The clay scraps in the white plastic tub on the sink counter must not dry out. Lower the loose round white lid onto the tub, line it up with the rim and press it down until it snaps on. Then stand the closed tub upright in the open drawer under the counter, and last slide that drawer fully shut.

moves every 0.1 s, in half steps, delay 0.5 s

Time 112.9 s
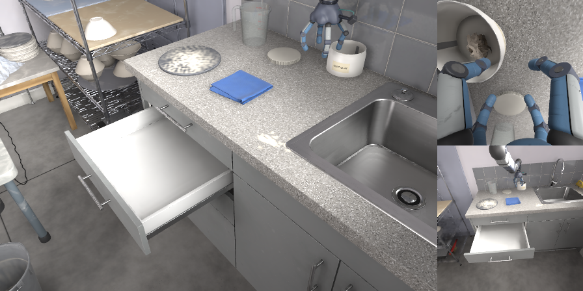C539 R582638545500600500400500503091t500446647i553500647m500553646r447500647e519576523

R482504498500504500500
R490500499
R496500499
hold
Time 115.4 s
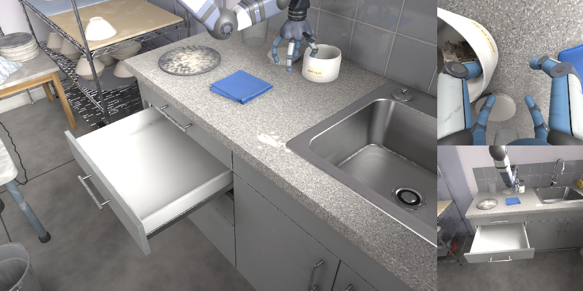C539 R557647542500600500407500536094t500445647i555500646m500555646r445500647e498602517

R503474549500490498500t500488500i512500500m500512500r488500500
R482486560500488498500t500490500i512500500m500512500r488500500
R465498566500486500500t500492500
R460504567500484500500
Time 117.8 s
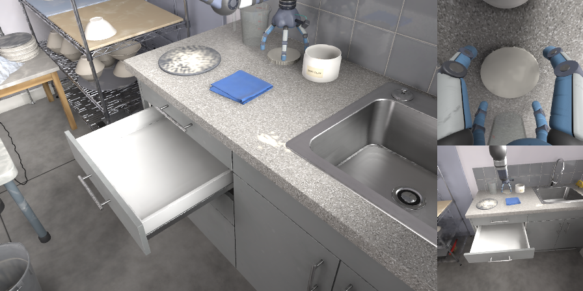C539 R555651575500600500401500516143t500420647i579500647m500579647r419500647e501591536

R500500500t500500499i501500499m500501499r500500499
Rt500503499i498500499m500497499r503500499
Rt500507499i493500499m500492499r507500499
Rt500510500i490500500m500490500r509500500
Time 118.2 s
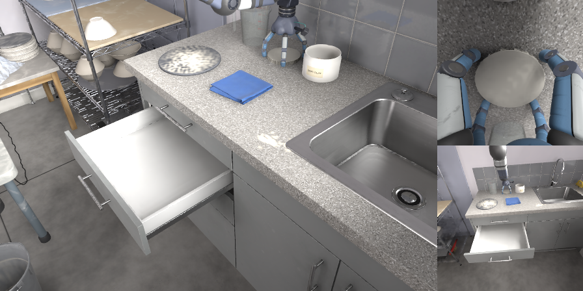C539 R555656575500600500401500516131t500425648i573500648m500572648r426500648e501591536

Rt500511500i490500500m500495500r510500500
Rt500498500i499500500m500498500r501500500
Rt500510502i480500501m500478501r520500501
Rt500524501i460499497m500457496r540500497
Rt500537498i446500490m500446490r554500490
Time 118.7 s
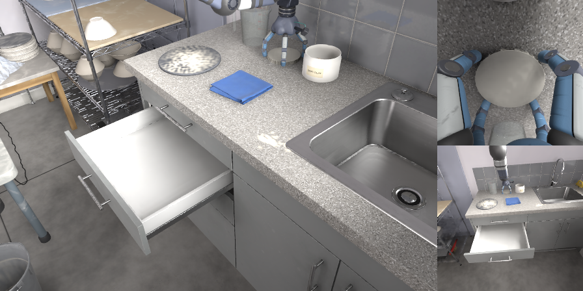C539 R555656575500600500401500516125t500428646i570500647m500570646r430500647e501591536

hold
Rr553502490
Rt500536497
hold
R500496500
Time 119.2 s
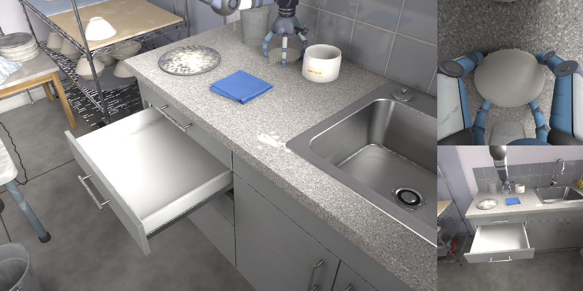C539 R555656575500600500401500516119t500430647i567500647m500566647r433499647e501591536

R500476498500502500500
R502450498500506500500
R505424495500512500500
R509408491500514500500
R519416476500514500500i447499489
R532434460500514502500
R547460438500514502500
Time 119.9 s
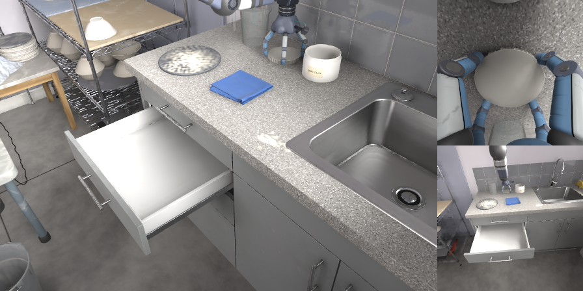C539 R555654575500600500401500516119t500431647i567500647m500566647r433499647e501591536

R561482424500514500500
R564496414498514500500
R564500416498514500500
R557502425500514500500
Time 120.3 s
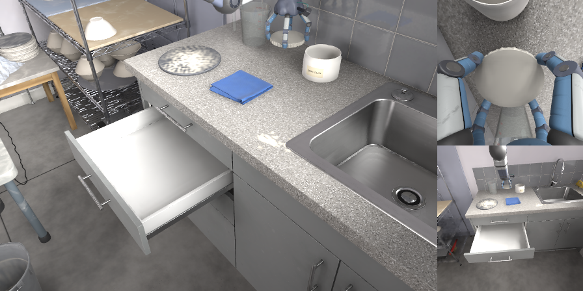C539 R557637573501600500403501525119t500431647i566500647m500566647r433499647e503589535

R547502438500512500500i447498489m499448489r553503489
R534502456500508500500
R524502471500504500500
R512506486
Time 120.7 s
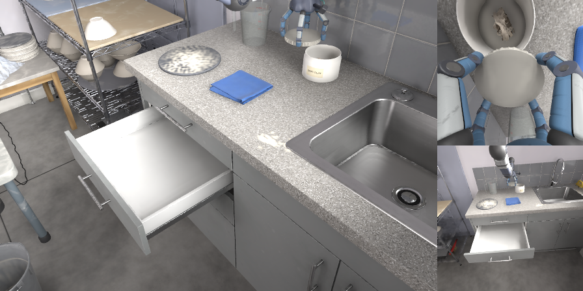C539 R569631557500600500407500536119t500431647i567500647m500566647r433499647e511585528

R505510495
hold
R500502500498502498500
hold
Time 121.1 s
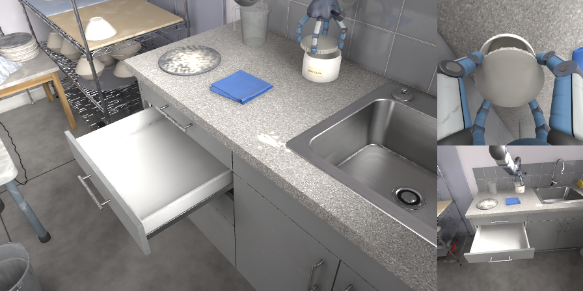C539 R579632544500600500410499543119t500431647i567500647m500566647r433499647e517579522

R498500500500500500500
hold
R500500502
hold
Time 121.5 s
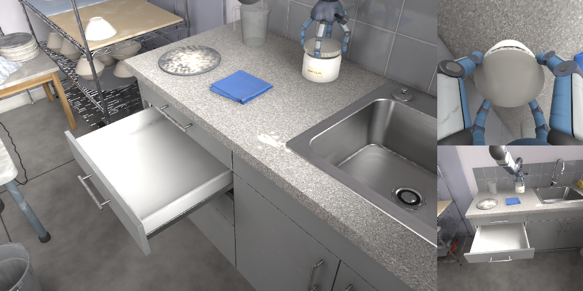C539 R581633542500600500410499544119t500431647i567500647m500566647r433499647e518578521

hold
R503502496
R503506492
R503510492
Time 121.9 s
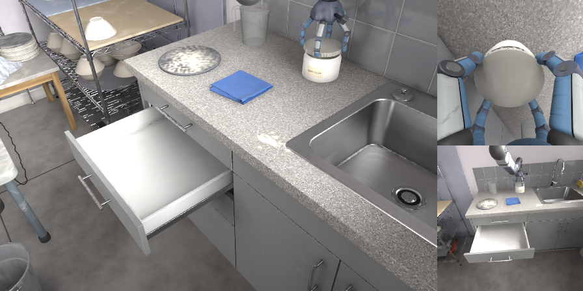C539 R581633542500600500410500545119t500431647i567500647m500566647r433499647e518579521

R500514498i447497489m498448489
R500514500
R500514500
hold
hold
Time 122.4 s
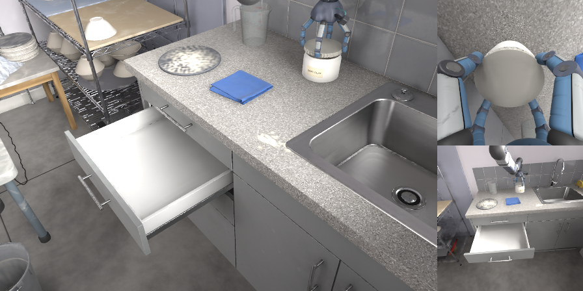C539 R582633541500600500410500544119t500431647i567500647m500566647r433499647e518579520

hold
R498508500
R498514500
R496518499
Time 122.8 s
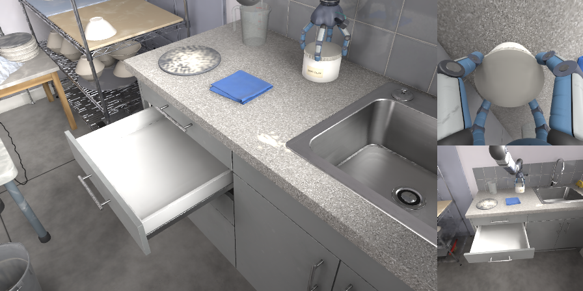C539 R582636541500600500410500544119t500431647i567499647m500566647r433499647e518579520

R494524499
R492530499i447501489m499447489r553501489
R492534499
R490534497
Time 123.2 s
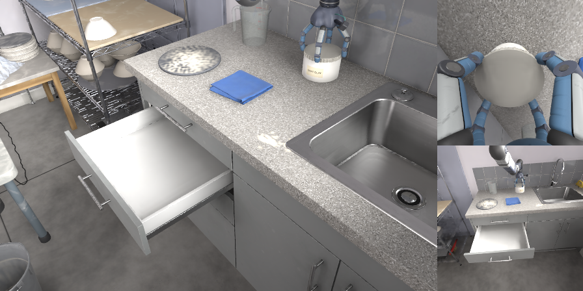C539 R582637541500600500410500545119t500431647i567499647m500566647r434499647e518579520

Ri447500490m499448489r551500490
hold
Rt500533498i448500491m499449491r550500491
R490530499i449500491
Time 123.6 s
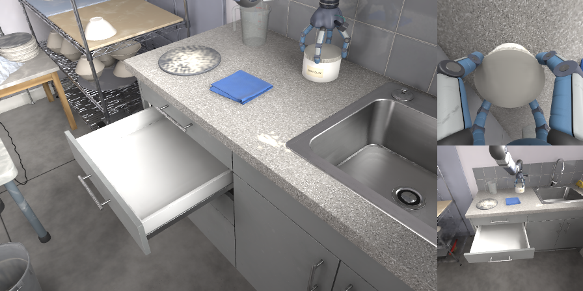C539 R582638541501600500410501545119t500431647i567500646m501566646r434499646e517580520

R492512499t500532498i450500492m499450492r549500492
R496492499
R498472500
R502454502
R502456502t500533498i449500491m500449491r550501491
R500466500
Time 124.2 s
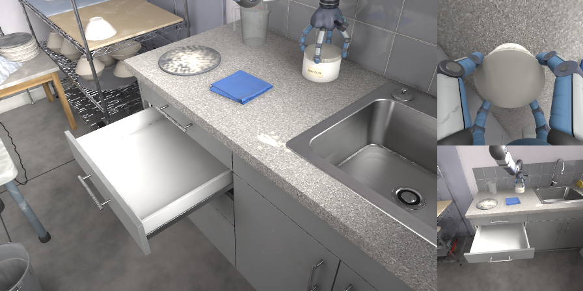C539 R582638541501600500410501545119t500432647i567500646m501566646r434500646e518580520

R500480498
hold
R500500500
hold
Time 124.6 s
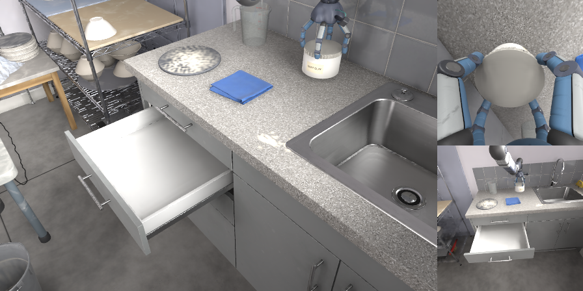C539 R582633541500600500410500545119t500431647i567500647m501566646r434499647e518579520

R501500496
R505500477500506500500
R511500451500512500500
R517500420500516500500
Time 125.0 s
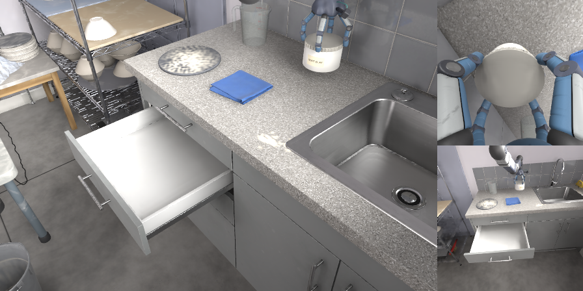C539 R581628541500600500410500544119t500431647i567500647m501566646r434499647e519578520

R520500398500520500500
R518500381500524500500
R516500373500526500500
R510502368500528500500
R506500368500528500500
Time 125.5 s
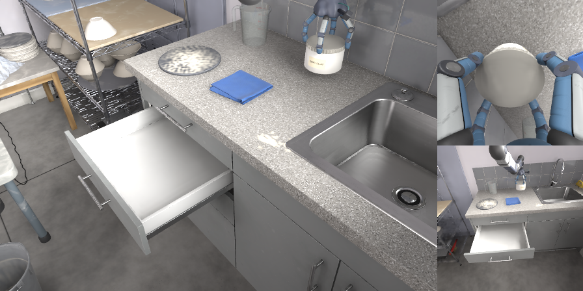C539 R583628536500600500412500548119t500431647i567500647m501566646r434499647e519578517

R498500368498528500500
R492500368498526500500
R484500369500526500500
R478500370500528500500
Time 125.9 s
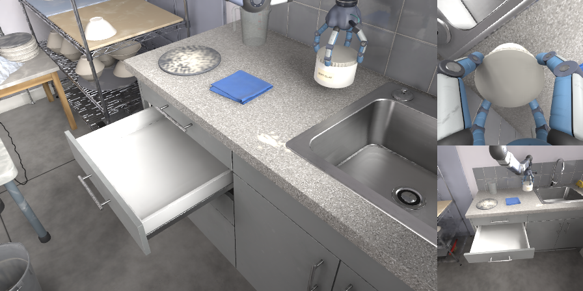C539 R587628511500600500422500563119t500431647i567500647m501566646r434499647e521579504

R471500373498528500500
R465500374498526502500
R457500375500526502500
R451500376500528500500
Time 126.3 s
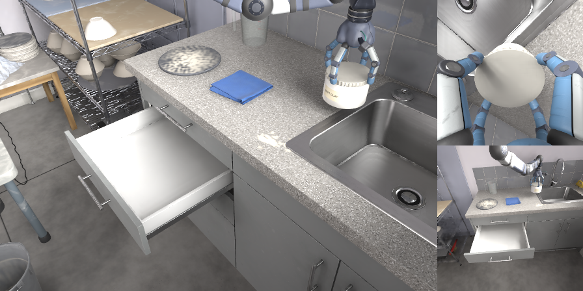C539 R587628482500600500437500577119t500431647i567500647m501566646r434499647e521579489

R444500381498528500500
R439500385498528500500
R433500388500528500500
R429500389500526500500
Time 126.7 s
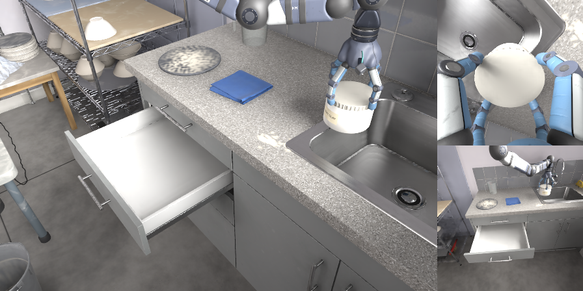C539 R581628454500600500454500589119t500431647i567500647m501566646r434499647e519578474

R422500394498526500500
R417498398498526500500
R410500403500528502500
R408500408500528502500
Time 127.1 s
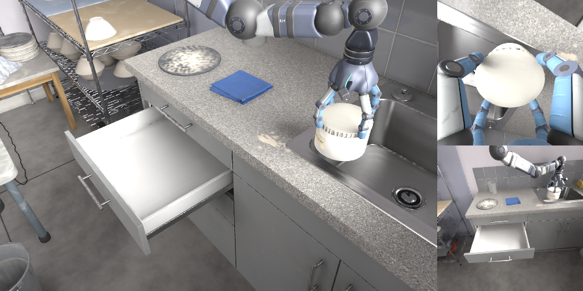C539 R569628428500600500473500596119t500431647i567500647m501566646r434499647e512578460

R408504423500524500500
R410510437500522500500
R414528464500520500500
R419546491498516502500
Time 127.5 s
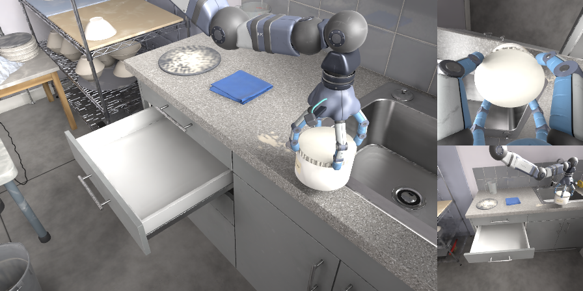C539 R553628405501600500493500600119t500431647i567500647m501566646r434499647e503579448

R424568526500510502500i449499491
R427580548500508500500
R426586566500506500500
R425580574500506500500
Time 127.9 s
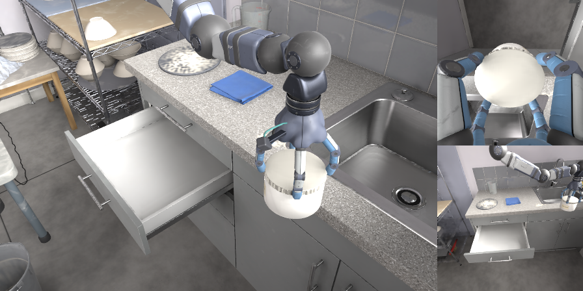C539 R533629387500600501512499599119t500431647i567500647m501566646r434499647e493579439

R422572580500506500500
R420564584500508502500
R419556588500508502500
R419548590500510500500
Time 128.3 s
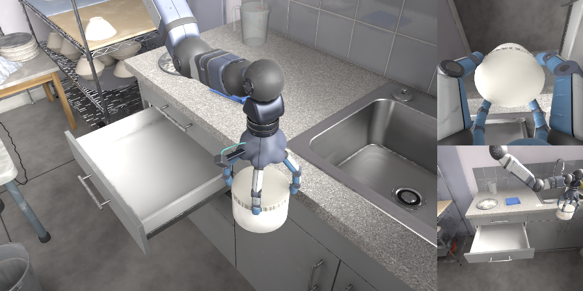C539 R516642390500600500522500598119t500431647i567500647m501566646r434499647e481595445

R416540593502510500500
R416532595502512500500
R416528597500516500500
R416526599500518502500
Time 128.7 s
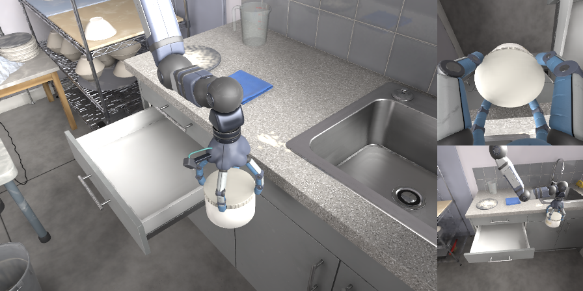C539 R499658407500600500526500596119t500431647i567500647m501566646r434499647e467612464

R416524599502520502500
R416522597502526500500
R416522597500536500500
R418522596500542502500
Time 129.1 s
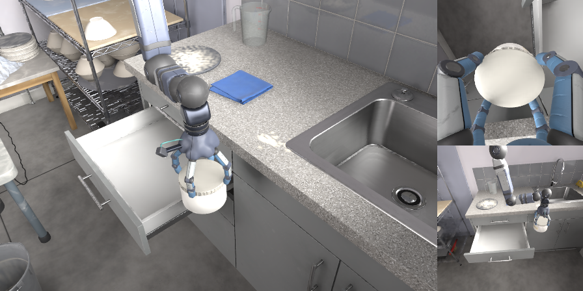C539 R480667427501600500534500594119t500431647i567500647m501566646r434499647e453621486

R430528585500546502500
R444538569500548502500
R456556553500546502500e561480539
R467574538500540500500
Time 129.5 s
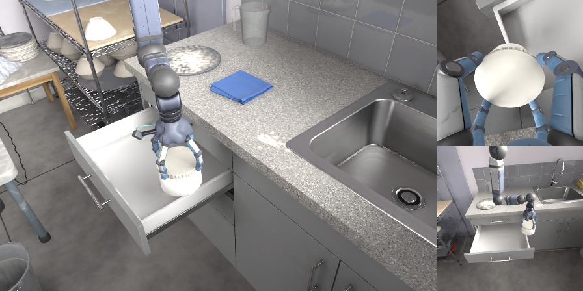C539 R462672449501600500549500587119t500431647i567500647m501566646r434499647e444620512

R479586521500526500500
R491590509500514500500
R492582503
R498568500
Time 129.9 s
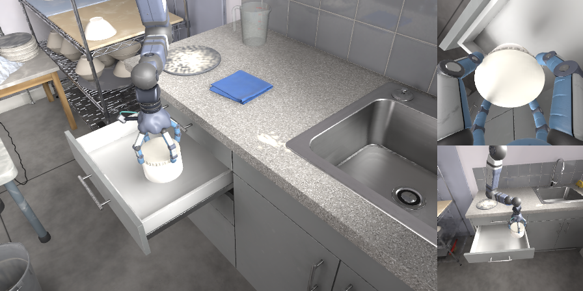C539 R446679467500600500575500566119t500431647i567500647m501566646r434499647e450613534

R500554500
R500542500
R500528500
R500518500
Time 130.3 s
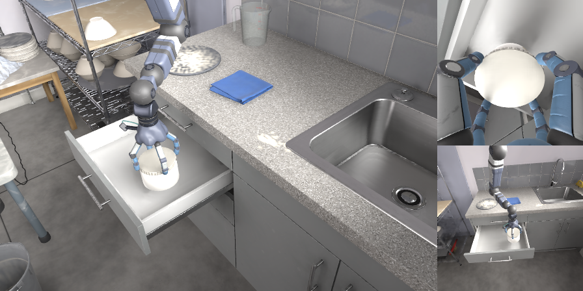C539 R441697473501600500587499549119t500431647i567500647m501566646r434499647e459612534

R500508500
hold
hold
Rt500524500i463500497m500463497r537501497
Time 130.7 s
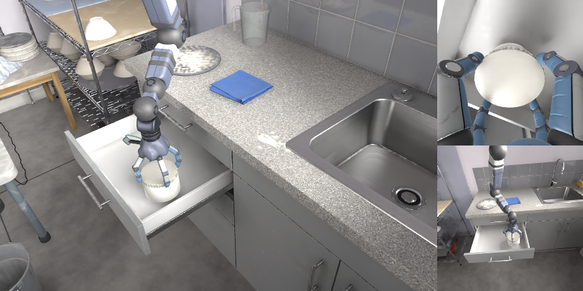C539 R441709473500600500587500549119t500431647i567500647m501566646r434499647e458615529

Rt500507501i489500501m500489501r511500501
R500500500t500499500i500500501m500500501r499500500
Ri501500500m500501500
Rt500499500
